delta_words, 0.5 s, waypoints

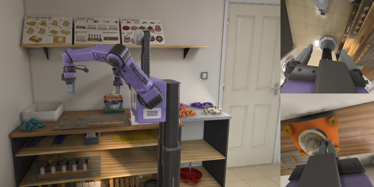R -229 369 2141, 0 100 0, 98 0 19, 10. L -390 209 1174, 0 100 0, -18 0 98, 94. Base. Camera 1417, 0 17 98, 100 0 0

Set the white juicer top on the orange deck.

R down 39 near 1 tipaway 0 close 10 L right 0 B500500500
